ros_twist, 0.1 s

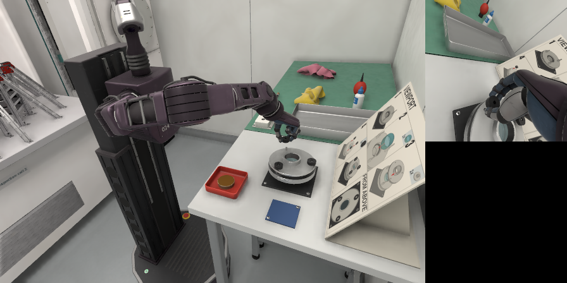R 497 109 969, 0 0 -100, 74 67 0, 17, tips 13 24 104, 20 54 105, 5 55 105, -9 36 47, -18 35 42. Base. Camera 647 -600 1432, -43 72 -54, 88 46 -10

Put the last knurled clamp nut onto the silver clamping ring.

twist: {linear: {x: 0.009, y: -0.006, z: -0.015}, angular: {x: 0.00, y: 0.00, z: 0.00}}
gripper: {position: 0.003}
thumb: {thumb_x: 0.000, thumb_y: 0.000, thumb_z: 0.000}
index: {index_x: 0.000, index_y: 0.000, index_z: 0.000}
middle: {middle_x: 0.000, middle_y: 0.000, middle_z: 0.000}
ring: {ring_x: 0.000, ring_y: 0.000, ring_z: 0.000}
little: {little_x: 0.000, little_y: 0.000, little_z: 0.000}
cmd_vel: {linear: {x: 0.000, y: 0.000}, angular: {z: 0.00}}
